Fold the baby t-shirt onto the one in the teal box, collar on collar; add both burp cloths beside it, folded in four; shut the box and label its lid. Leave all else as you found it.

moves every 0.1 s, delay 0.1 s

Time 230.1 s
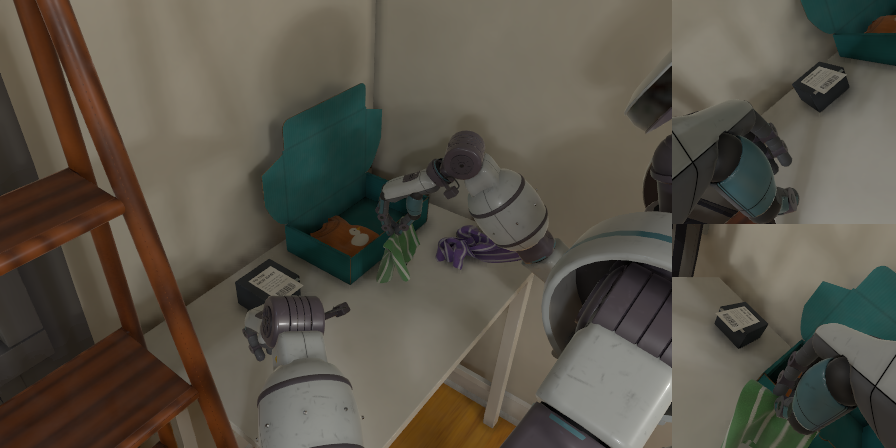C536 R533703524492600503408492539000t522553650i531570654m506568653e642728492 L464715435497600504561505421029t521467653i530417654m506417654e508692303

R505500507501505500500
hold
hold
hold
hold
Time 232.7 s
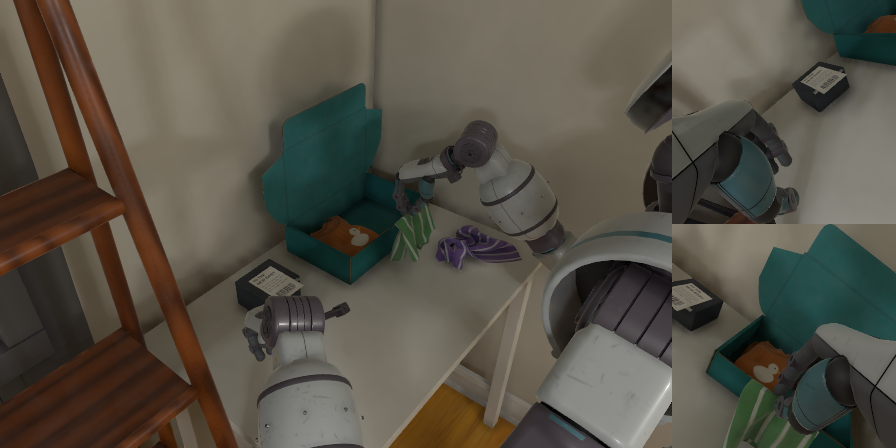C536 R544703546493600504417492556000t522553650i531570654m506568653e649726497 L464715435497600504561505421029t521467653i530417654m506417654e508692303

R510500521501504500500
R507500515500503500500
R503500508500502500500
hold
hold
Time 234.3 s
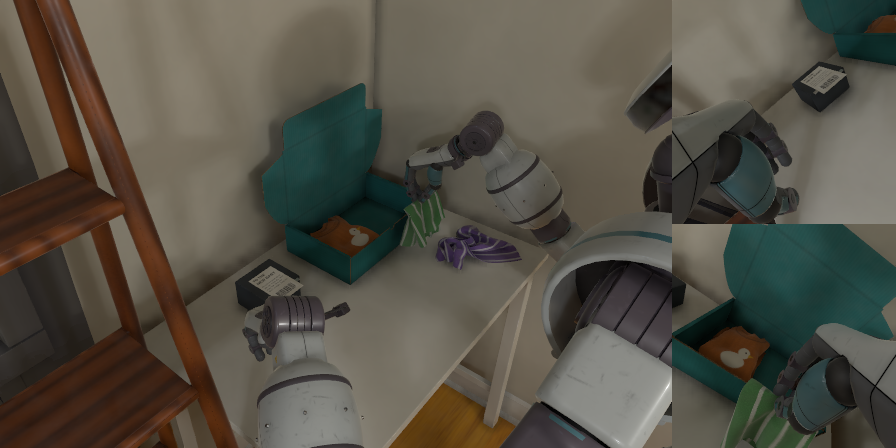C536 R552704560494600504422493562000t522553650i531570654m506568653e652724501 L464715435497600504561505421029t521467653i530417654m506417654e508692303

R510502520499502499500e502497505
R509501519499502499500e501497505
R507501515500502499500
R505502511
R503501506
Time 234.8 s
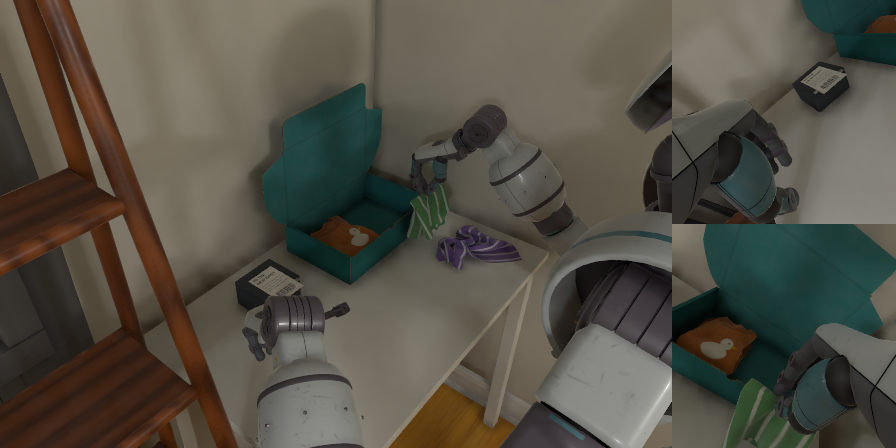C536 R557705570496600503424495565000t522553650i531570654m506568653e654722504 L464715435497600504561505421029t521467653i530417654m506417654e508692303

hold
hold
hold
hold
hold
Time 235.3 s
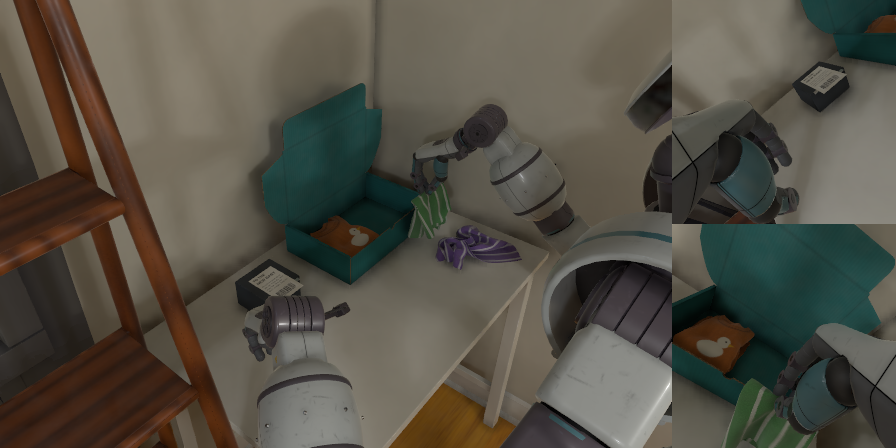C536 R557705570496600504424495565000t522553650i531570654m506568653e655722504 L464715435497600504561505421029t521467653i530417654m506417654e508692303

R497500503
R492501506499500499500
R487502510
R484503512499500499500
R483504514499500499500
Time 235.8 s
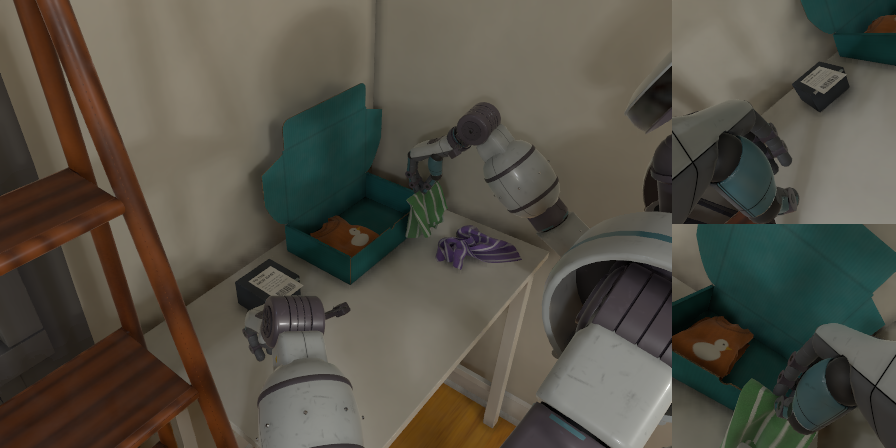C536 R554706573497600502424496565000t522553650i531570654m506568653e652721506 L464715435497600504561505421029t521467653i530417654m506417654e508692303

R484505513499500499500
R485505513499500499500
R485505512
R485505512500500499500
R486507511500500499500
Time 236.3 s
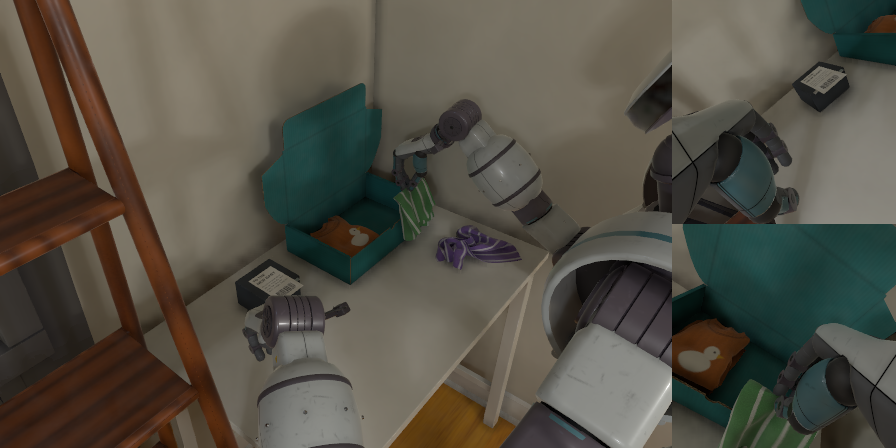C536 R545708580499600500424499565000t522553650i531570654m506568653e644717511 L464715435497600504561505421029t521467653i530417654m506417654e508692303

R486507511
R487509510
R487509510
R487510510
R488511510
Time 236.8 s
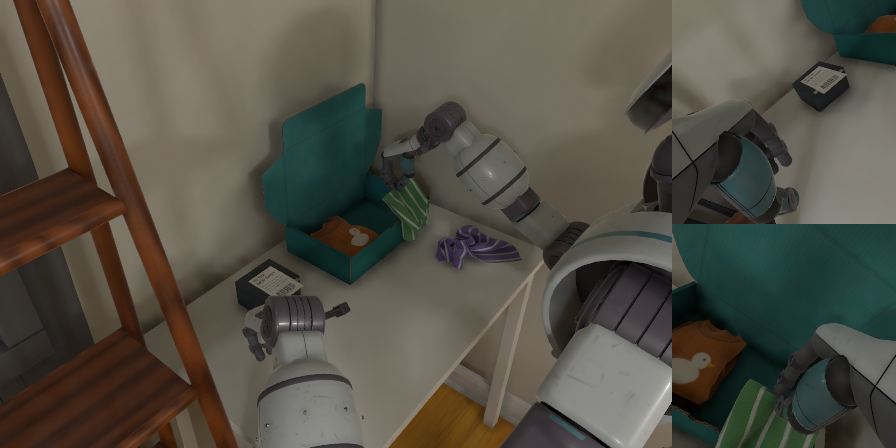C536 R538713586500600500424500565000t522553650i531570654m506568653e639715513 L464715435497600504561505421029t521467653i530417654m506417654e508692303

R489511509
R490511508
R491512507
R492513507
R492513506501500501500
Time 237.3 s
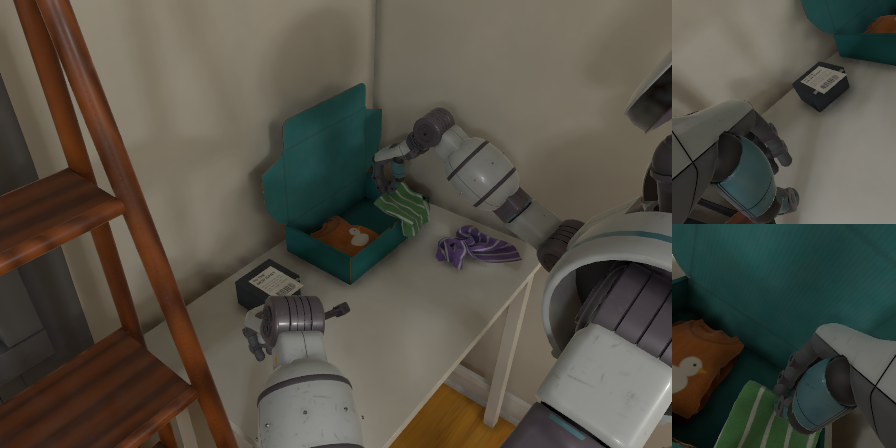C536 R533719591500600500424500565000t522553650i531570654m506568653e635714513 L464715435497600504561505421029t521467653i530417654m506417654e508692303

R493514506
R493515505501500501500
R494514505501500501500
R494514504
R495514504501500501500
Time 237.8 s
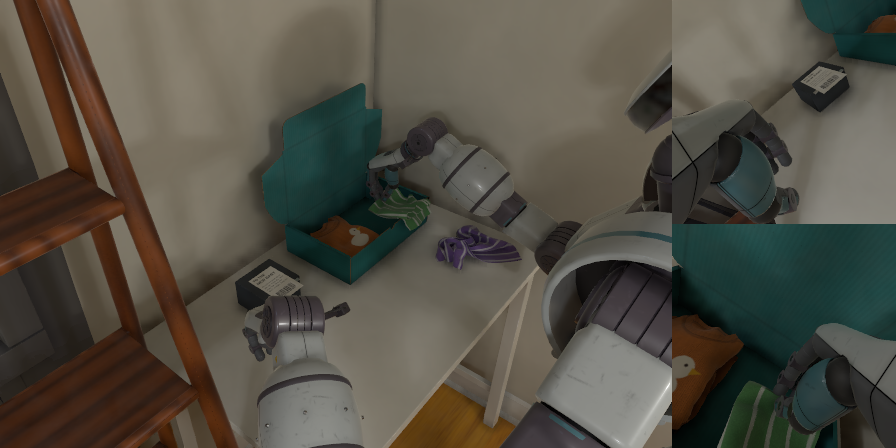C536 R530727594499600501424499564000t522553650i531570654m506568653e634714512 L464715435497600504561505421029t521467653i530417654m506417654e508692303

R495513504501500502500
R495512504501501502500
R496512503502500502500
R496512503502500502500
R497511503502500502500
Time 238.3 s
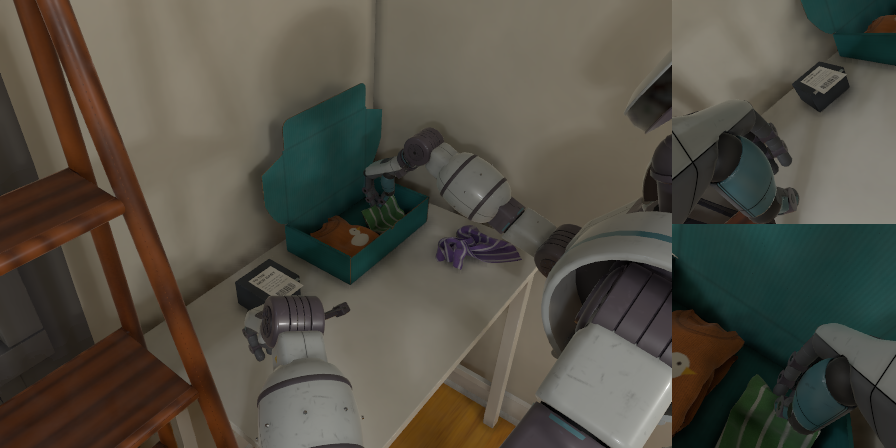C536 R527734596496600503424495564000t522553650i531570654m506568653e633715511 L464715435497600504561505421029t521467653i530417654m506417654e508692303

R496509503502500502500
R496510503502500502500
R496509503502500502500
R497509503502500502500
R496508503502500503500
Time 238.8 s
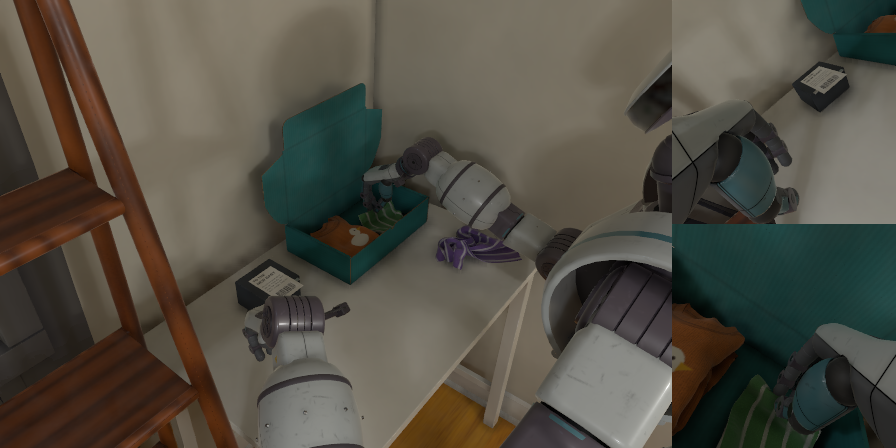C536 R525739598493600506424491564000t522553650i531570654m506568653e634717509 L464715435497600504561505421029t521467653i530417654m506417654e508692303

R496507503502500503500
R495506503502500503500
R495506504502500503500
R496505503502500502500
R497503503502500502500
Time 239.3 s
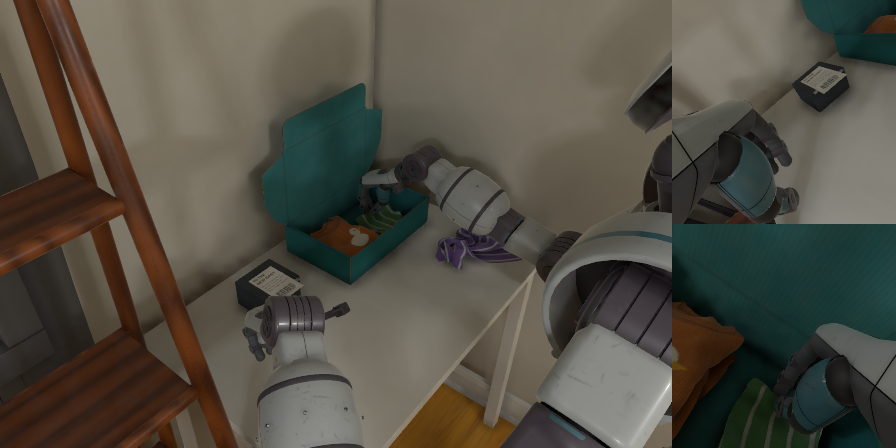C536 R522742600488599510425485564000t522553650i531570654m506568653e634718507 L464715435497600504561505421029t521467653i530417654m506417654e508692303

hold
hold
hold
hold
R499501501500500501500
R497501502501500502500
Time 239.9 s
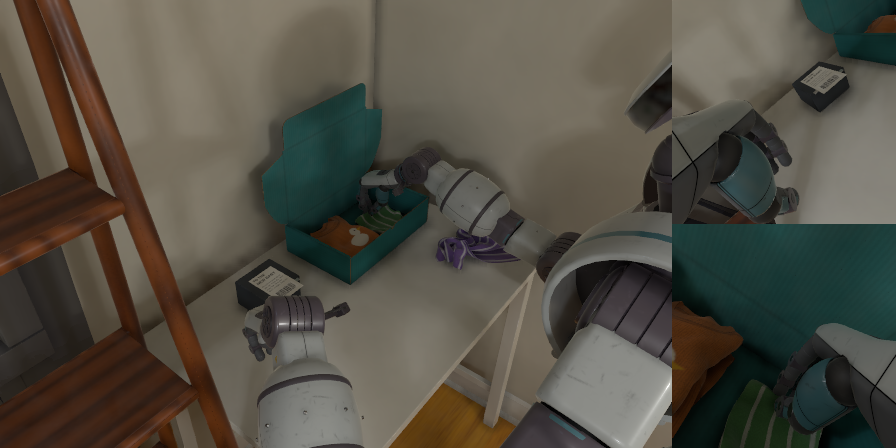C536 R522743601486598511425482564000t522553650i531570654m506568653e634718507 L464715435497600504561505421029t521467653i530417654m506417654e508692303

R496501503502500502500
R495501504503500503500
R494502504503500504500
R494502504503500504500
R495501503503500503500
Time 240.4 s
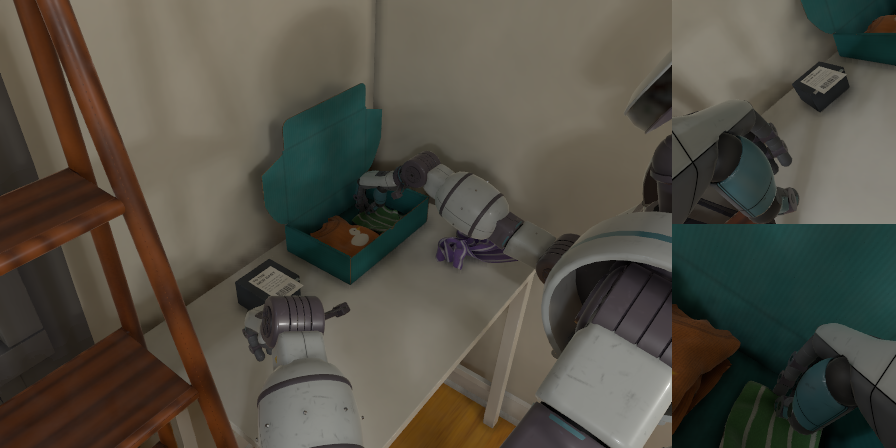C536 R519744602482597515426476563000t522553650i531570653m506568653e633719506 L464715435497600504561505421029t521467653i530417654m506417654e508692303

R497501502502500502500
R498501501
hold
hold
hold
R499500501501500502500
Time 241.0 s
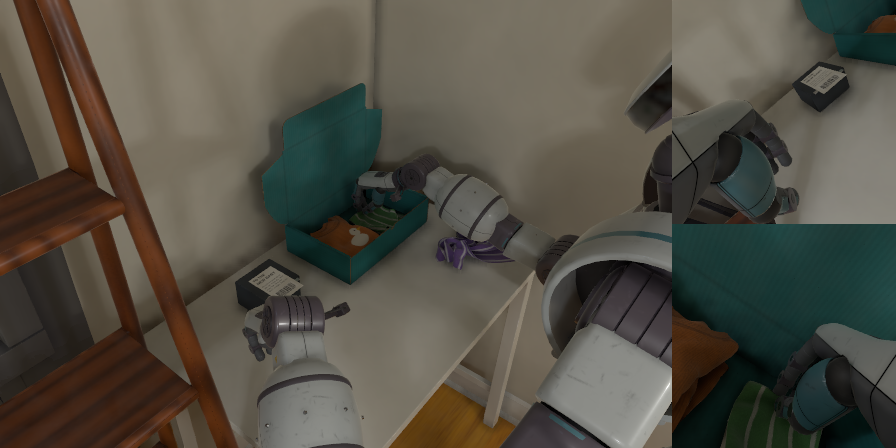C536 R518744603480596518426473562000t522553650i531570653m506568653e633719505 L464715435497600504561505421029t521467653i530417654m506417654e508692303

R498500501502500503500
R498501501503500503500
R497501502504500504500
R496501502504500505500
R496501502504501505500
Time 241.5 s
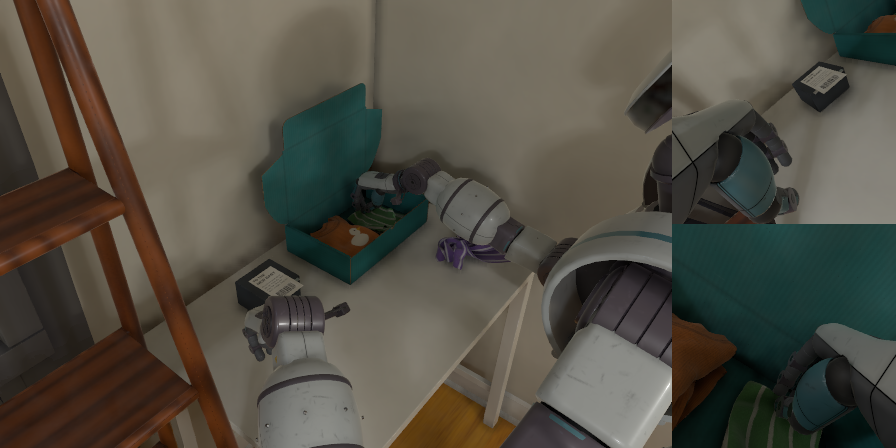C536 R516744604474594522428466560000t522553650i531570653m506568653e634720504 L464715435497600504561505421029t521467653i530417654m506417654e508692303

R497501502503500504500
R498501501502500503500
R499500501501500502500
hold
hold
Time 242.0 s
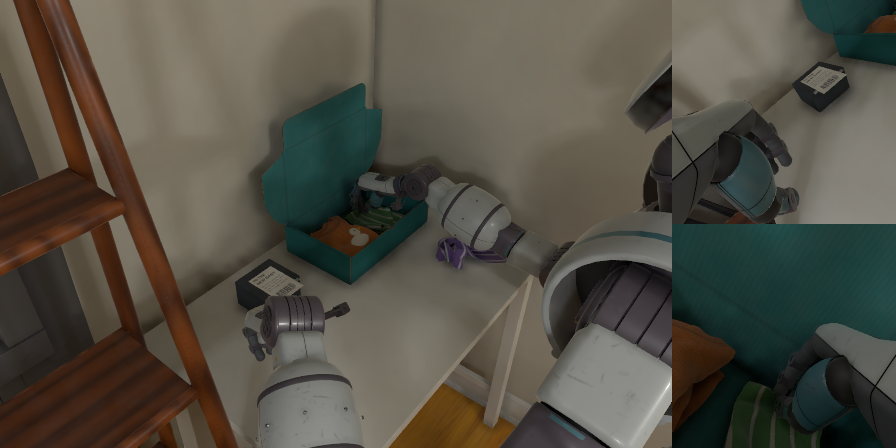C536 R515744605469591526430460559000t522553650i531570653m506568653e635721502 L464715435497600504561505421029t521467653i530417654m506417654e508692303

Rt502513495i499488496
R501500499m500497499
R502500498t501507498i499492498m500499500
R503499498t500498501i499499500m500503501
R502498499t499488502i499507500m500508501
R501498499t500491502i500503500m500504501
R500497500t500490502i500506501m500505501
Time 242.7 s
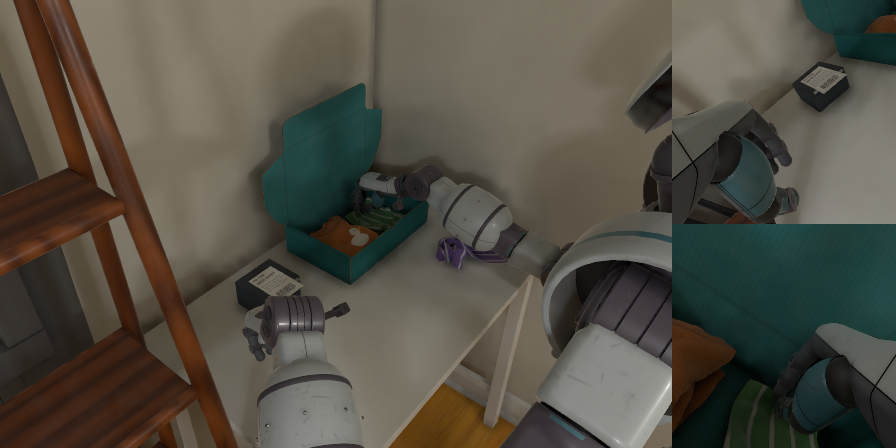C536 R516744605469591526430460559002t521549652i530571654m506571654e635722501 L464715435497600504561505421029t521467653i530417654m506417654e508692303

R500495500t500496501i500503501m500502501
R499491501t500494500i500505500m500505500
R498488501t500499500i500501500m500501500
R498485501499500498500t500497500i500503500m500503500e493496503
R500484500497500496500i500501500
